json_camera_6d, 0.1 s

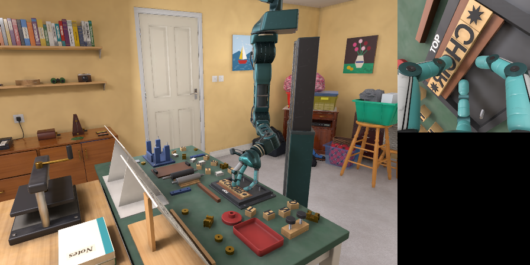R 175 226 1045, -41 91 0, 77 35 54, 42, tips 0 -29 152, 26 15 152, -25 15 152. Base. Camera 526, -3 -97 -26
{"arm": {"position": [0.175, 0.226, 1.045], "rotation": [-0.492, -0.215, 0.843, 0.769, 0.346, 0.537], "gripper": 0.042, "thumb": [0.000, -0.029, 0.152], "index": [0.026, 0.015, 0.152], "middle": [-0.025, 0.015, 0.152]}, "base": [0.000, 0.000, 0.000]}

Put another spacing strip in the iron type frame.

{"arm": {"position": [0.172, 0.227, 1.043], "rotation": [-0.492, -0.216, 0.843, 0.768, 0.347, 0.537], "gripper": 0.043, "thumb": [0.000, -0.029, 0.152], "index": [0.025, 0.015, 0.152], "middle": [-0.026, 0.015, 0.152]}, "base": [0.000, 0.000, -0.001]}
